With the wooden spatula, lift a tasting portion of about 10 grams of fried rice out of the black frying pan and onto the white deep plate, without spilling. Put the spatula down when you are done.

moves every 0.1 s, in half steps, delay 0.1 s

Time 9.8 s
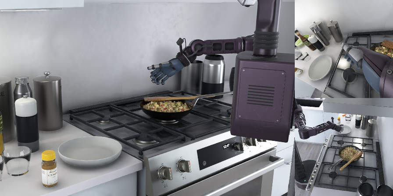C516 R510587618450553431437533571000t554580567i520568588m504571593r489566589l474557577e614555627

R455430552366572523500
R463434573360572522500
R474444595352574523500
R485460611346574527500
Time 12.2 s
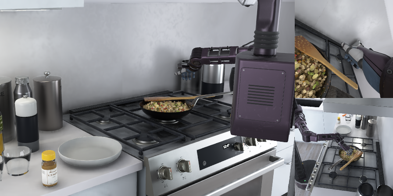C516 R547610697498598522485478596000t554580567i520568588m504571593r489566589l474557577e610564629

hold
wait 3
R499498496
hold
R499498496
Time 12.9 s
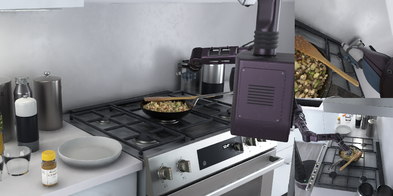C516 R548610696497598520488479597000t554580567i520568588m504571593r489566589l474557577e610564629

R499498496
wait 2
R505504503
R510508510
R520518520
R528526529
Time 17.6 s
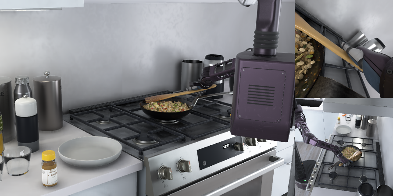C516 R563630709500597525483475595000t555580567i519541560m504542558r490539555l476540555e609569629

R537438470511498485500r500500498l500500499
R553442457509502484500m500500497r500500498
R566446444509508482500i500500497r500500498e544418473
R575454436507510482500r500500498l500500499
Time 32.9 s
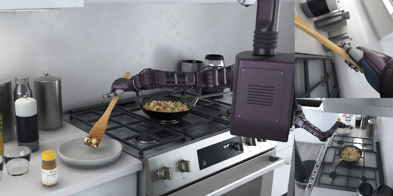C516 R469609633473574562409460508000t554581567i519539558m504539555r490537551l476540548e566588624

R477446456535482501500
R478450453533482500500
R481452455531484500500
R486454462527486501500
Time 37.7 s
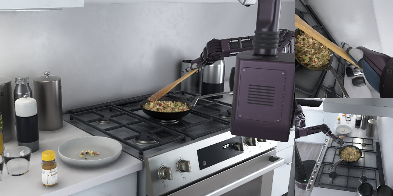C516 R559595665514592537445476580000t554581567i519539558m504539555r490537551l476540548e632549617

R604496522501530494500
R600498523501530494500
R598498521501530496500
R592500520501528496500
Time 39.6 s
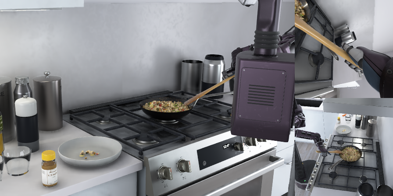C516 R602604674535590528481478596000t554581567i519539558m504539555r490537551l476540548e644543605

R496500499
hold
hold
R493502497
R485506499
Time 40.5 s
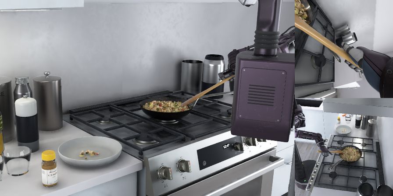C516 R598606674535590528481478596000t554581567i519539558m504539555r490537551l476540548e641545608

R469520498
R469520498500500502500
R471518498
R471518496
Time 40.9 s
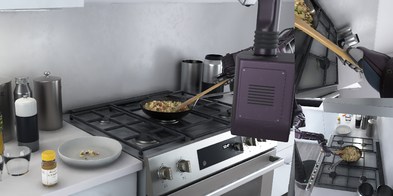C516 R592610674535590528482478596000t554581567i519539558m504539555r490537551l476540548e637548612

R471518498500500502500
R471520498
R473520497501500504500
R477520496499500504500
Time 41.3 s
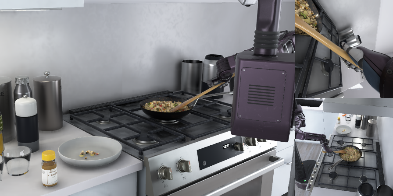C516 R586614674533590528482477596000t554581567i519539558m504539555r490537551l476540548e633551616

R481520498499500506500
R483522497500500508500
R485522499500500510500
R487518498500500512500
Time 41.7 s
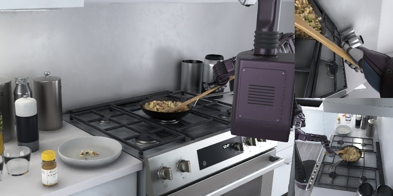C516 R582619674530591528483477596000t554581567i519539558m504539555r490537551l476540548e631553618

R491514498500500512500
R495510497500500512500
R498508498500500512500
R500506498501500514500
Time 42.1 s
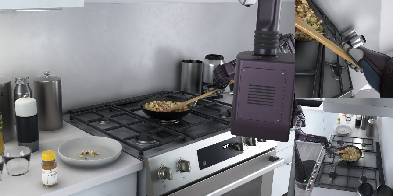C516 R581622674522594528485475596000t554581567i519539558m504539555r490537551l476540548e631554618

R502504498499500515500
R504504497499500516500
R504502499499500516500
R504502499500500518500
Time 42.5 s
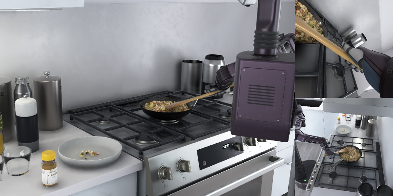C516 R581624674513595527487474596000t554581567i519539558m504539555r490537551l476540548e633554617

R506500499500500518500
R508498498500500518500
R508496498500502518500
R506496499502500518500
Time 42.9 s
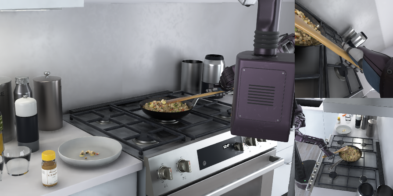C516 R582624674501596527491473596000t554581567i519539558m504539555r490537551l476540548e636553614

R504498497501500514500
R502498498500500508500
R500498498499500504500
hold
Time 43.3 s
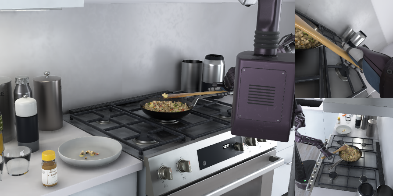C516 R583624674491596527494472596000t554581567i519539558m504539555r490537551l476540548e639553612

hold
hold
hold
hold
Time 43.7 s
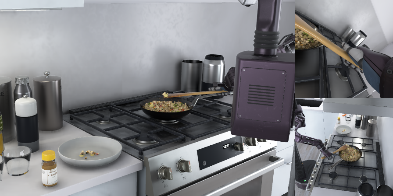C516 R583624674491596527494472596000t554581567i519539558m504539555r490537551l476540548e639553612

R495498495
R490496492500498502500
R481496487500496502500
R474496483500494502500
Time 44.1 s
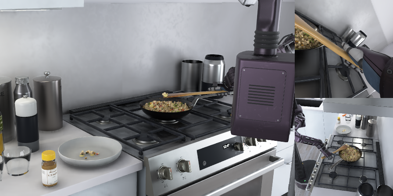C516 R582623673490596527494472596000t554581567i519539558m504539555r490537551l476540548e639553612

R465496476500492502500
R458494472501490504500
R447496468499486504500e495516507
R438498465499482504500e486516513
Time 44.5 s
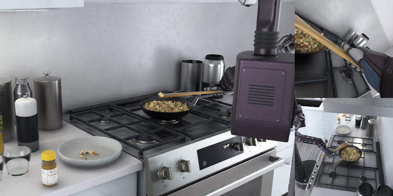C516 R576623670487595527489472595000t554581567i519539558m504539555r490537551l476540548e638554613

R430502467499480504500
R424504468499476504500
R419508471498472502500
R416510476500470502500
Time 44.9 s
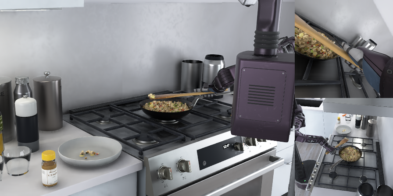C516 R563623663481595524477472593000t554581567i519539558m504539555r490537551l476540548e635557616

R410516479500470502500
R402518481498468502500
R398520480498466502500
R394522478500464502500
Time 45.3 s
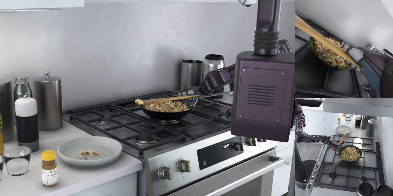C516 R545626659476595519458472586000t554581567i519539558m504539555r490537551l476540548e625561622

R389522475500464502500
R387520474500464502500
R386520470500466500500
R385518468500468500500
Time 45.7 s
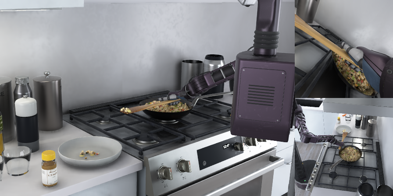C516 R523631655471595512439472574000t554581567i519539558m504539555r490537551l476540548e611567628

R387516463500470500500
R393514462502472502500
R402512460504474499500e419516502
R413508460504478499500
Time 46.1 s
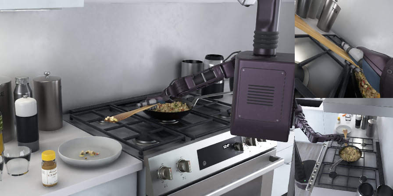C516 R500635648470595506424472559000t554581567i519539558m504539555r490537551l476540548e594574631

R426504464504482499500
R440504467504486497500
R456502474504490497500
R467498478504492499500
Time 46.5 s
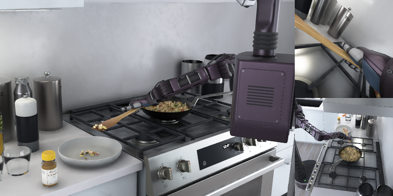C516 R485636642471595505417472547000t554581567i519539558m504539555r490537551l476540548e580576630

R478498484
R485498489502498500500
hold
hold
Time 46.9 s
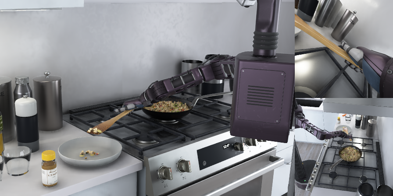C516 R479637639471596505415472544000t554581567i519539558m504539555r490537551l476540548e575577629

hold
hold
hold
R503498495
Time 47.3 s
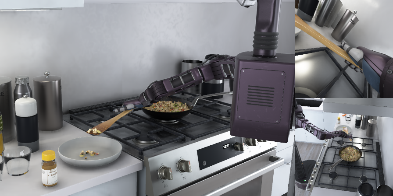C516 R479637639471596506414472543000t554581567i519539558m504539555r490537551l476540548e574577629

R505498495
hold
hold
hold
R500494500504500499500
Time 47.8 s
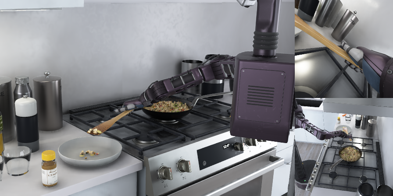C516 R480637638471596506414472543000t554581567i519539558m504539555r490537551l476540548e575577629

R498486500507500496500
R496476499515498495500
R493470497523498491500
R491462496531498490500
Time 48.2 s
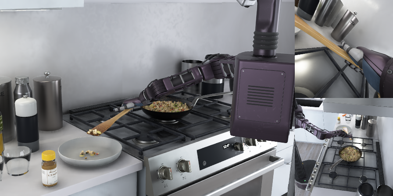C516 R479634639473596511414471542000t554581567i519539558m504539555r490537551l476540548e574576629

R488456492535498489500
R485450487537496491500
R482450483537496491500
R478446480535492493500
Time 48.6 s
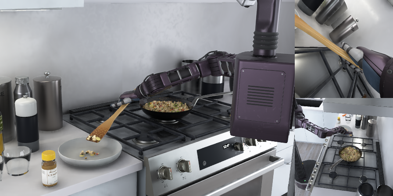C516 R477626639480593532411469533000t554581567i519539558m504539555r490537551l476540548e571573629

R475444478536490495500e472476493
R473440475536486499500
R472440471535484501500
R473440467535484501500
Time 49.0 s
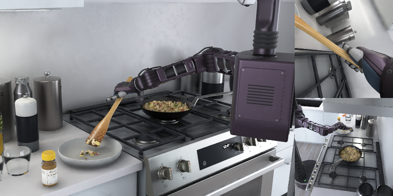C516 R472615636480583553408466519000t554581567i519539558m504539555r490537551l476540548e565569627

R474440462535484499500
R475444458535484499500
R477448454535484501500
R478448451535482501500
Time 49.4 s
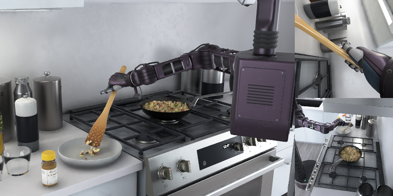C516 R466603630474568568407464500000t554581567i519539558m504539555r490537551l476540548e560566626

R480450453533484502500
R486454462527486501500e486476493
R490456471522488500500
R497456484515490501500
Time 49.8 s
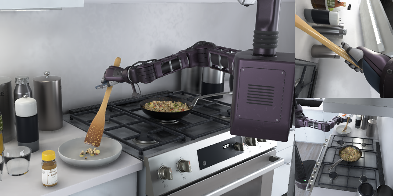C516 R462593622465551578408466482000t554581567i519539558m504539555r490537551l476540548e556563624

R501456496511492502500
R504460501506494501500
R504468501506494499500
R502476500
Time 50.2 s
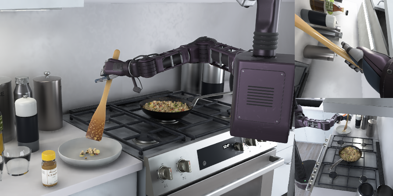C516 R461585621461545580409467474000t554581567i519539558m504539555r490537551l476540548e557559624

R502484500502498502500
hold
hold
hold
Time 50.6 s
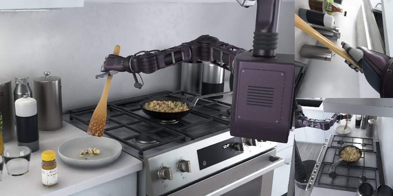C516 R461581621459543580410468471000t554581567i519539558m504539555r490537551l476540548e559558625

R505500505498502500500
R513502514492506502500
R526506529486512501500
R537510544480516502500
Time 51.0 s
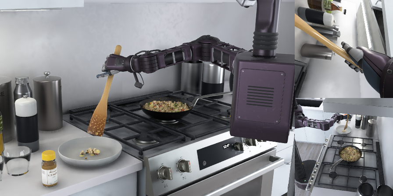C516 R463582623461545580409466475000t554581567i519539558m504539555r490537551l476540548e560558625

R548516556474522503500e542506516
R553520561468524504500e546504515
R556524558468526504500e552504516
R558526556468526504500
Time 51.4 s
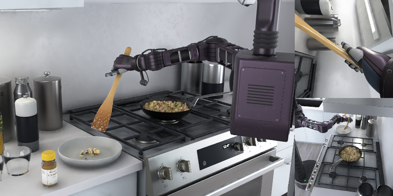C516 R473586635471559575408461495000t554581567i519539558m504539555r490537551l476540548e567559628

R559528551468526504500
R560530547468526502500
R566530546468528504500
R572528543469528506500
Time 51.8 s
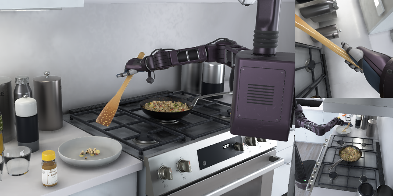C516 R485593645482574565410460520000t554581567i519539558m504539555r490537551l476540548e577561630

R580528541471530508500
R585528540473530507500
R587526538475530507500
R588526533475530507500
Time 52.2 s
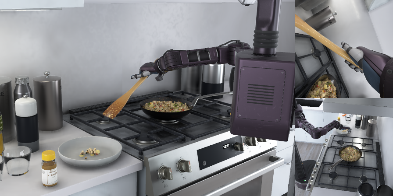C516 R501599653489585552419462545000t554581567i519539558m504539555r490537551l476540548e590563631

R585526528475532509500
R584528524473532509500
R581526519475532509500
R581526517477532509500
